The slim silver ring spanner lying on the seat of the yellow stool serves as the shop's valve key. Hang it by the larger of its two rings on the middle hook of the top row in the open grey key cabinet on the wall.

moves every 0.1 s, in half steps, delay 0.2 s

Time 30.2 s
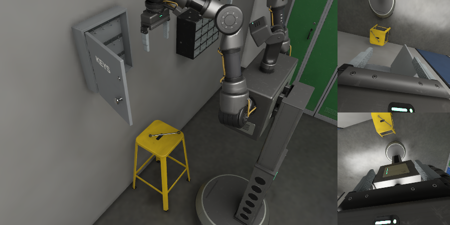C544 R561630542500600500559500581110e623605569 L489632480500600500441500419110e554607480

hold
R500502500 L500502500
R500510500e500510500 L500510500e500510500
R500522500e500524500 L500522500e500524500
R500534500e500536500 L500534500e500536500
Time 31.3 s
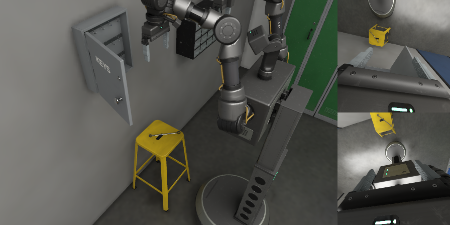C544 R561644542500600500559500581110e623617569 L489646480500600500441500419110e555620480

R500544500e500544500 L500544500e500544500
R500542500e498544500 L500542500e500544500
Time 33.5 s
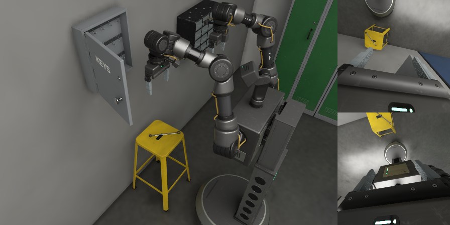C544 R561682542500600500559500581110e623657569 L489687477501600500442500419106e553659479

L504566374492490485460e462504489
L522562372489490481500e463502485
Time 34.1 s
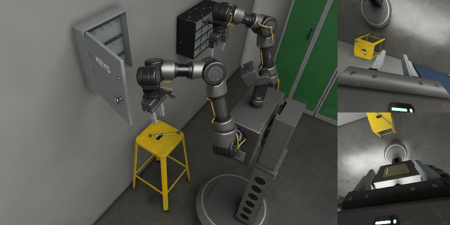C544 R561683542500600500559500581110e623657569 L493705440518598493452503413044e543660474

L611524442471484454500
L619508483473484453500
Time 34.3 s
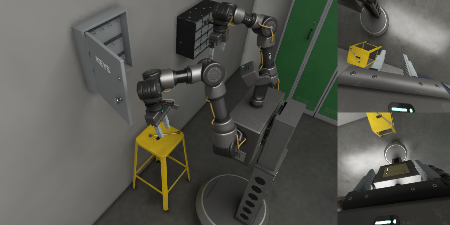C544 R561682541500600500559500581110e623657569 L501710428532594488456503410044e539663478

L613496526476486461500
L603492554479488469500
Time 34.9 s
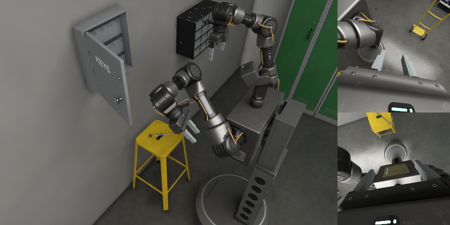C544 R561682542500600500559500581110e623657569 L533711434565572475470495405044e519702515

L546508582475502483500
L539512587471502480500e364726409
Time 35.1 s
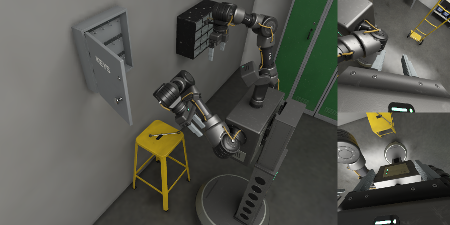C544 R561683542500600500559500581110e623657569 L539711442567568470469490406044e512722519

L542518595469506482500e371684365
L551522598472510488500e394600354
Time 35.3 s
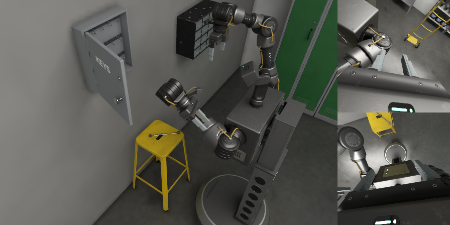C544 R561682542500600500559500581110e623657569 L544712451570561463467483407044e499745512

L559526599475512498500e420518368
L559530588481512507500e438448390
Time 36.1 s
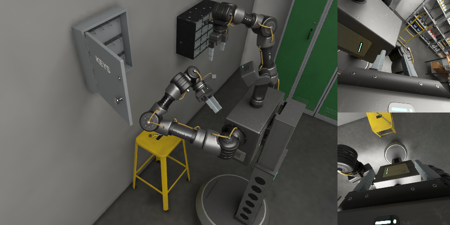C544 R561683542500600500559500581110e623657569 L562725484561551439458456421044e480724472

L511602589516478526500
L495620594520478529500
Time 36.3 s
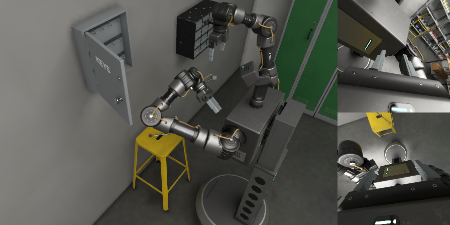C544 R561683541500600500559500581110e623657569 L563732490561554441462455419044e483714471

L479626592522480529500
L460626587522484527500
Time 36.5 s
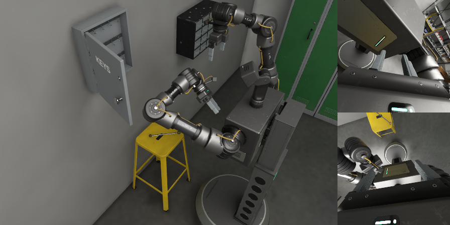C544 R561683542500600500559500581110e623657569 L564743499559562449473456414044e487707474

L449622582520486527500
L445622579516488526500
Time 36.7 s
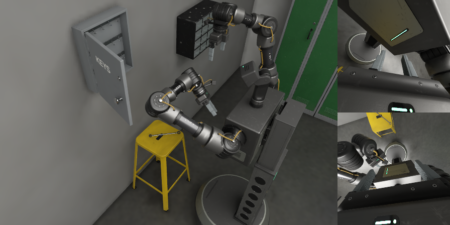C544 R561682542500600500559500581110e623657569 L561756508556571458482460410044e489706478

L443620579516490524500
L439622580516492524500
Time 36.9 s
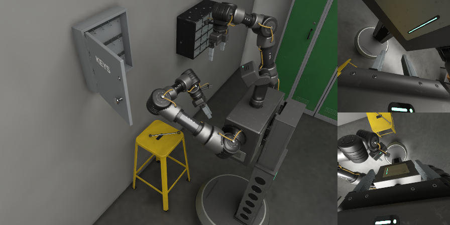C544 R561683542500600500559500581110e623657569 L556768516551578464490464407044e490707483

L436620578514492524500
L434618574513494522500
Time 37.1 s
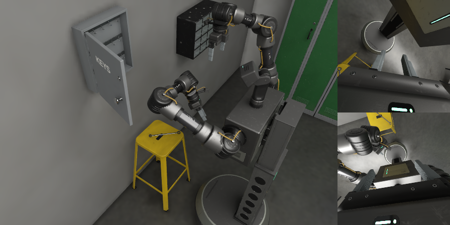C544 R561683542500600500559500581110e623657569 L550781524546583469495468405044e491711488

L432618575513494522500
L430618573513494522500
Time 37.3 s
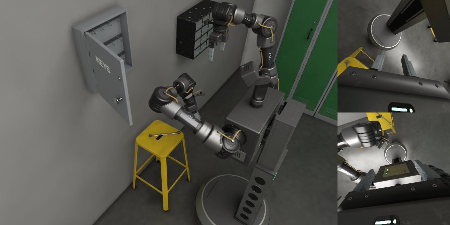C544 R561683542500600500559500581110e623657569 L543793532540588474500471404044e492716494

L428618573513494522500
L428616573513496522500
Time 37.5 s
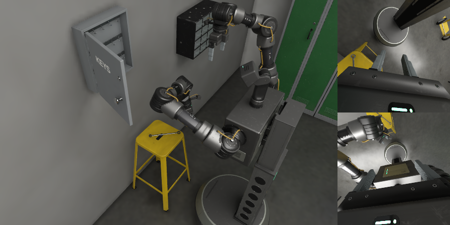C544 R561683542500600500559500581110e623657569 L536805539534591478503475403044e493721499

L428616573514496524500
L429614571516496524500
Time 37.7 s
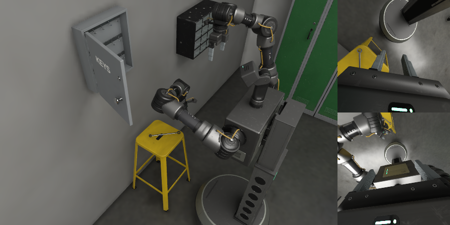C544 R561683542500600500559500581110e623657569 L529817546528594482507479402044e495728504

L429610569515496522500
L435602566515496520500
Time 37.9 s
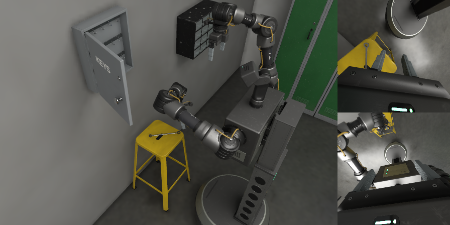C544 R561683542500600500559500581110e623657569 L521829553520597486509484402044e497734509

L440592559515496518500
L450576548512496516500
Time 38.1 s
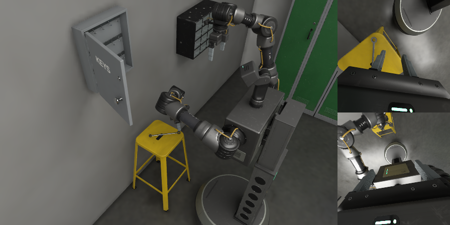C544 R561683542500600500559500581110e623657569 L514840560514599491511489401044e500742513

L459562538510496517500
L470544529508498513500
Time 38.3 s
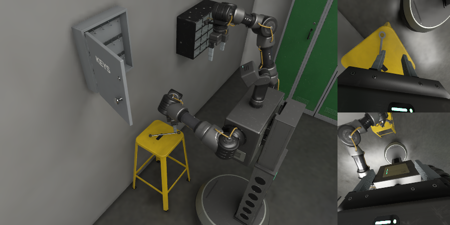C544 R561683542500600500559500581110e623657569 L508849565508600495513494401044e502748516

L477532522507498509500
L486518512
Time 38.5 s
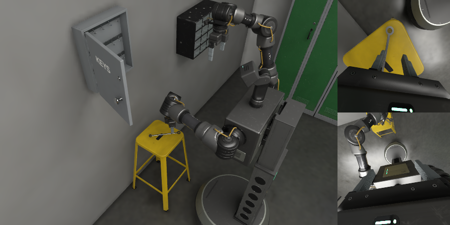C544 R561683542500600500559500581110e623657569 L504855569503600498514497401044e505752518

L495506507503500504500
hold
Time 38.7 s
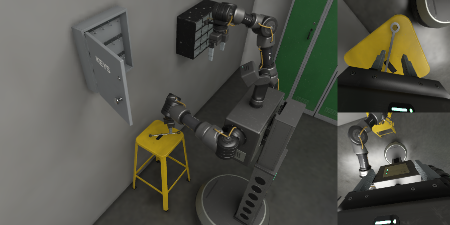C544 R561683542500600500559500581110e623657569 L502858570501600499515499401044e505754518

hold
L500500500
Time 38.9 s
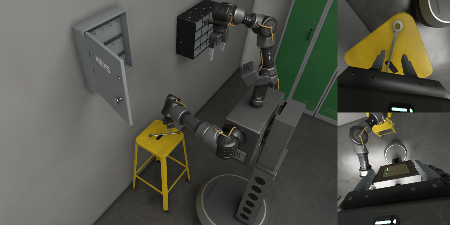C544 R561683542500600500559500581110e623657569 L502858571500600500515500401044e506754519

L500502500
L502506500
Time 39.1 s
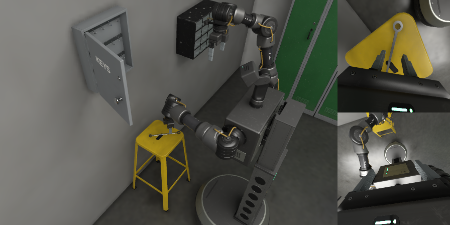C544 R561683542500600500559500581110e623657569 L502858571500600500515500401044e506754519

L504508501
L505510503
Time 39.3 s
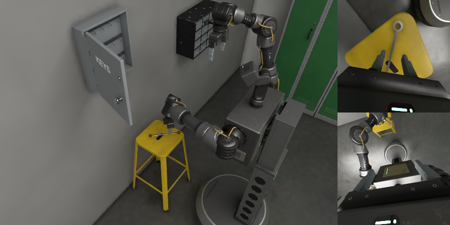C544 R561683542500600500559500581110e623657569 L502859571500600500515500401044e506755519

L505510503
L504510501
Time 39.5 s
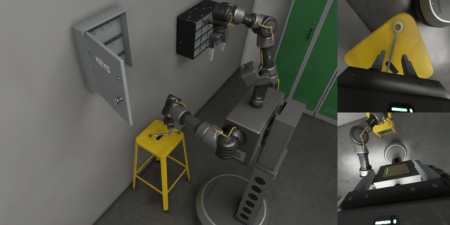C544 R561683542500600500559500581110e623657569 L502860571500600500515500401044e506755519

L504510501
L504510501
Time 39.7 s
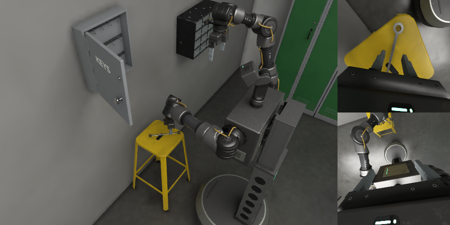C544 R561683542500600500559500581110e623657569 L503861571500600500515500401044e507756519

L506510501
L506510501
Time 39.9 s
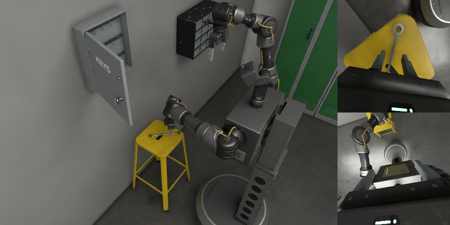C544 R561683542500600500559500581110e623657569 L503862572500600500515500401044e507757520

L505510503
L505510503
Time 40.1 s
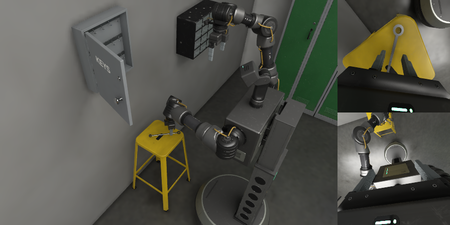C544 R561683542500600500559500581110e623657569 L504863572500600500515500401044e508758520

L504510501500502498500
L504510501
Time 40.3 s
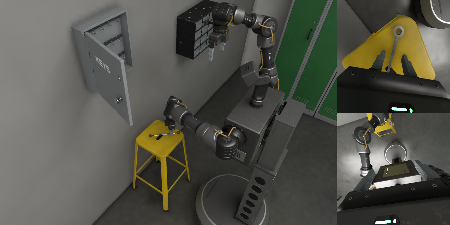C544 R561683542500600500559500581110e623657569 L504864572500600500515500401044e508759521

L504510501
L504510501
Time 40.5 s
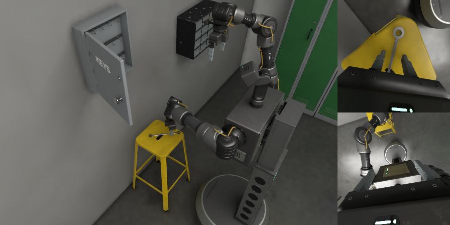C544 R561683542500600500559500581110e623657569 L505865572501600500514500401044e509760521

L502510500
L502510500
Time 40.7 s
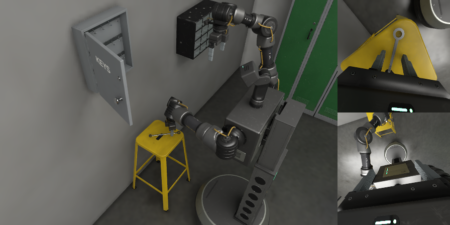C544 R561683542500600500559500581110e623657569 L505866572501600500514500401044e509761521

L500510500
L500510500
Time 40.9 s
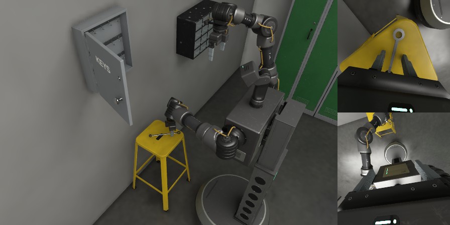C544 R561683542500600500559500581110e623657569 L505867572501600500514500401044e510762521

L500512500
L500500500
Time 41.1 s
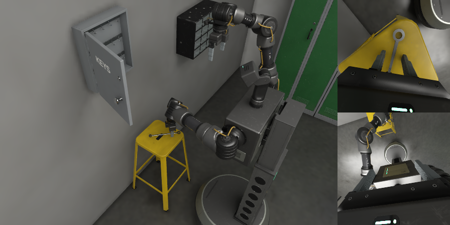C544 R561683542500600500559500581110e623657569 L505868572500600500514500401044e510762521

hold
hold
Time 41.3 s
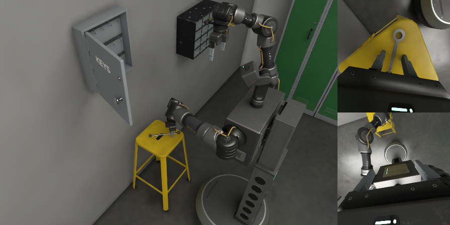C544 R561682541500600500559500581110e623657569 L505868572500600500514500401044e510762521

hold
hold
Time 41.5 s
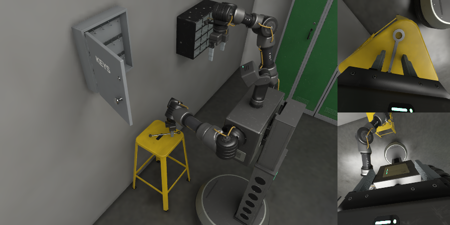C544 R561683542500600500559500581110e623657569 L505868572501600500514500401044e510762521

hold
L500500500500500500460
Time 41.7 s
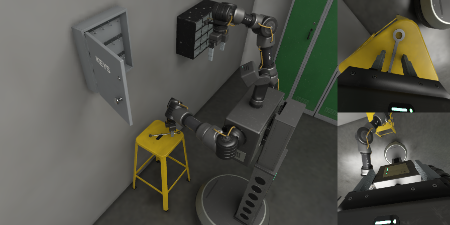C544 R561683542500600500559500581110e623657569 L505868572500600500514500401044e510762521

L500500500500500500460
L500500500500500500460
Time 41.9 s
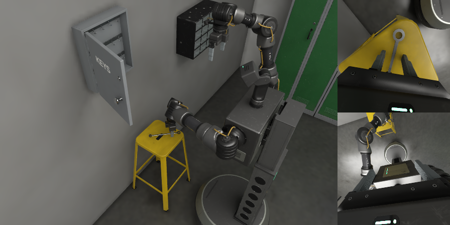C544 R561683542500600500559500581110e623657569 L505868572500600500514500401041e510762521

hold
hold
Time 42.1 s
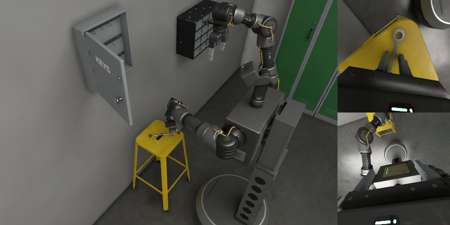C544 R561683542500600500559500581110e623657569 L505868572500600500514500401012e510762521

hold
L500498500
